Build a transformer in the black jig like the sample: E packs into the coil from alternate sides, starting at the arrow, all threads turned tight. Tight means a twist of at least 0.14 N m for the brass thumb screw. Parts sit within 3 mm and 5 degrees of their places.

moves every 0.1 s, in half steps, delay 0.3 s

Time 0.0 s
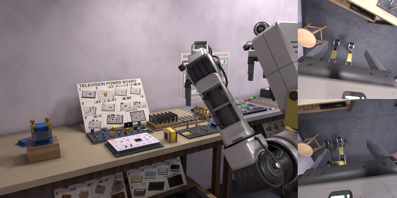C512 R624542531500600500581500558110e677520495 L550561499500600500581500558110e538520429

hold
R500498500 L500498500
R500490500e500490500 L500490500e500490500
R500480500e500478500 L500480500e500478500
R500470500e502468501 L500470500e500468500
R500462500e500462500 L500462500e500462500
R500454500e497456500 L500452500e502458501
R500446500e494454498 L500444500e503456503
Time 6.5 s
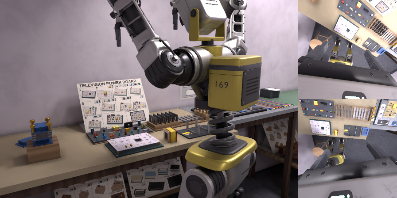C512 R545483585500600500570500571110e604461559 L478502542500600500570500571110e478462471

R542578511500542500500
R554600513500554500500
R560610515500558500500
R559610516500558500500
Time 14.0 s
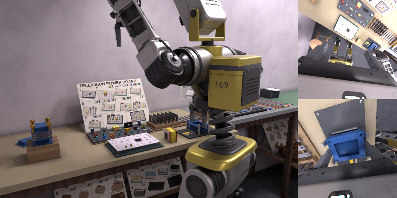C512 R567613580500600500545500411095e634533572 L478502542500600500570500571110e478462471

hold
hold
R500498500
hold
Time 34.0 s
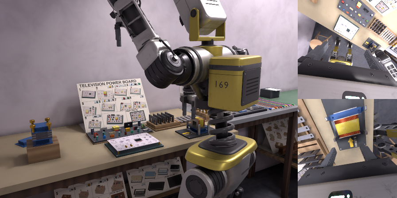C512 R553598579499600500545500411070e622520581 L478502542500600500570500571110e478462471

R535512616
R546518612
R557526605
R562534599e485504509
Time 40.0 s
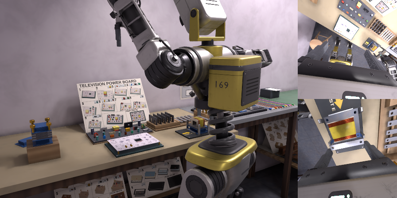C512 R578605586500600500455500589095e641521567 L478502542500600500570500571110e478462471

R500526500
R500516500
R500506500
hold
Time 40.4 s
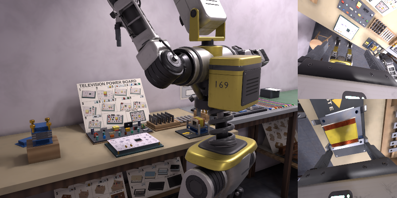C512 R578611586500600500455500589095e639521569 L478502542500600500570500571110e478462471

hold
R500500500500500500515
hold
hold
hold
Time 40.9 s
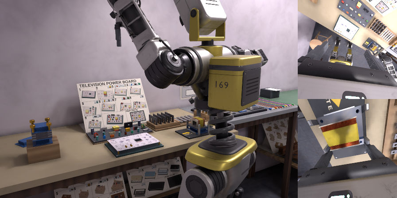C512 R578613586500600500455500589095e638522570 L478502542500600500570500571110e478462471

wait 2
R502476501
R500448503500496500500
R495424506499484502500
R487418507499466502500
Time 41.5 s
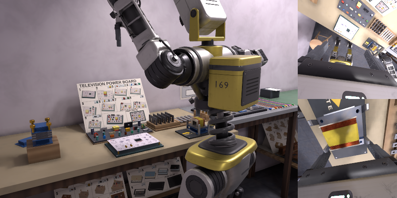C512 R578613586500600500455500589110e638522570 L478502542500600500570500571110e478462471

R475442508496438505500
R462476508492414507500
R456496510491402505500
R456498510491398505500
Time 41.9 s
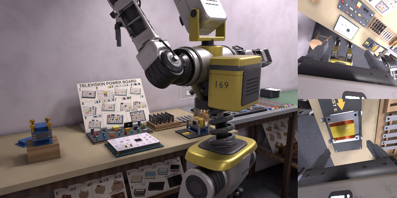C512 R576599587499600500444500583110e642521566 L478502542500600500570500571110e478462471

R458496510489398504500
R460496509489400501500e442492546
R460498509488400498500e435490545
R460498511488400498500e432492543
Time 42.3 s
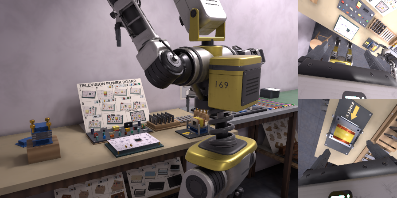C512 R568596589498600492405501530110e635520572 L478502542500600500570500571110e478462471

R462498513490400497500e430496536
R462496513492398494500e425494532
R460496514492398491500e422494530
R458496517493400489500e422490524
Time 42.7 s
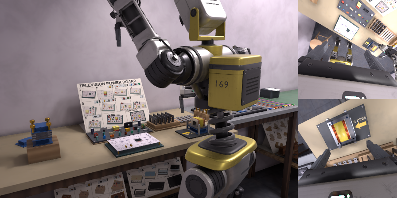C512 R559595590508598484409500458110e621519581 L478502542500600500570500571110e478462471

R452498518494400488500
R445500520497400485500
R433502523501404480500
R417504526503412477500
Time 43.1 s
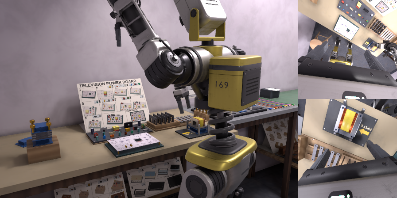C512 R551594593524597490461500408110e605517587 L478502542500600500570500571110e478462471

R402508523507436472500
R393512521509464469500
R398514515513484472500
R410514512513496474500
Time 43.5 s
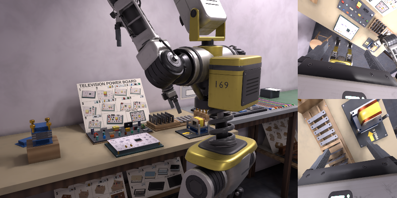C512 R536595598537592512530500405110e583517589 L478502542500600500570500571110e478462471

R422512511512500479500
R434508508510500485500
R452506505507500488500
R476504504
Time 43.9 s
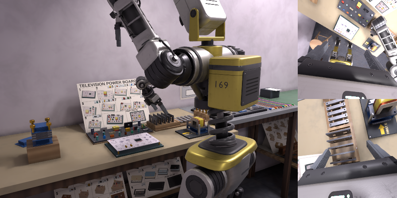C512 R515597601553581526546499411110e552523579 L478502542500600500570500571110e478462471

hold
hold
hold
R502516501
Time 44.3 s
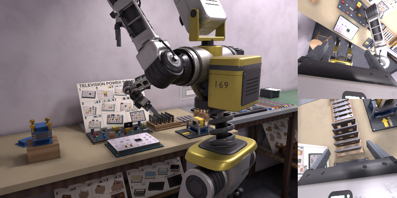C512 R505599602560574530545499411110e536531566 L478502542500600500570500571110e478462471

R502532501
R502542501
R502538501502500501500
R500524500
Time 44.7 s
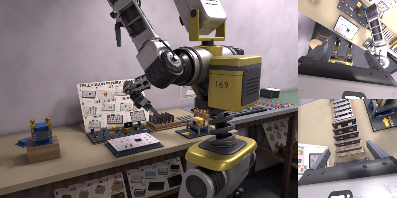C512 R505600602560574530545500411110e536532566 L478502542500600500570500571110e478462471

hold
hold
hold
R500500500500500500476
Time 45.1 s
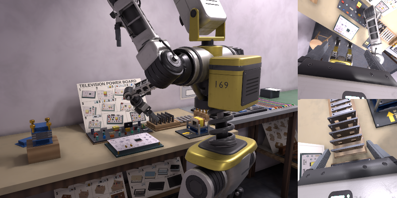C512 R505607602559574531545500411110e534537562 L478502542500600500570500571110e478462471

hold
hold
hold
hold
hold
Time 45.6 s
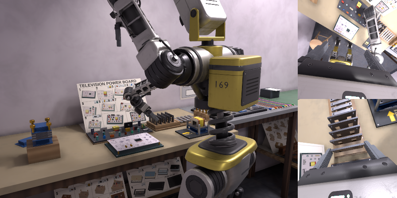C512 R505607602559574531545501411095e534537562 L478502542500600500570500571110e478462471

R500472500
R501442498
R508412499497500503500
R521402496494500508500
R542430495489500520500
R562474493486502530500
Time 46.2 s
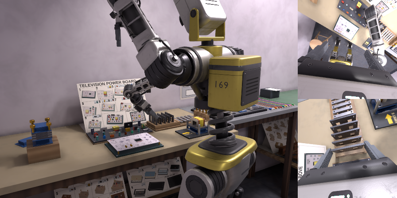C512 R505602602559574531546501411096e536533566 L478502542500600500570500571110e478462471

R574502491482502535500e633462561
R585510487479502539500e656472549
R601514484475500547500e686488534
R606514483474500551500e707504511
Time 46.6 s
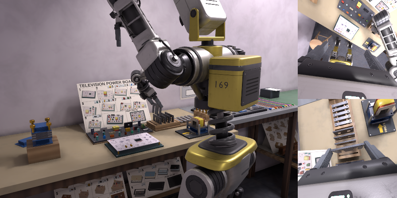C512 R515588601546585524546501411096e561516584 L478502542500600500570500571110e478462471

R609512483474500554500
R609510483473500553500
R610510481473500553500
R612510482473502553500
